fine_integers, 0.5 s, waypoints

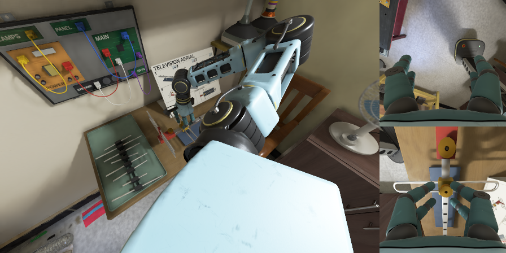R 275 -437 921, 0 0 -100, 86 -51 -1, 27, tips 19 -21 131, 19 22 131, -19 22 131, -19 -22 131. L 306 439 1112, 0 0 -100, 0 -100 0, 112, tips 19 66 131, 19 -66 131, -19 -66 131, -19 66 131. Base. Head -66 52. Camera 84 -69 1416, 25 -56 -79, -91 -41 0
27453,-43670,92144,-27224,-15569,39,2654,1857,-2118,13118,1857,2156,13100,-1857,2238,13093,-1857,-2196,13078,30565,43912,111165,31409,-16,-50,11170,1858,6605,13107,1857,-6612,13103,-1857,-6612,13102,-1857,6606,13105,0,0,0,-11532,9067

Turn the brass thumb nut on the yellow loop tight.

24886,-46364,92297,-27205,-15546,1,2759,1830,-2144,13133,1857,2125,13137,-1857,2300,13070,-1857,-2180,13079,30447,44032,111152,31405,-15,-5,11170,1858,6605,13107,1857,-6612,13103,-1857,-6612,13102,-1857,6606,13105,-11,0,4,-11528,9067
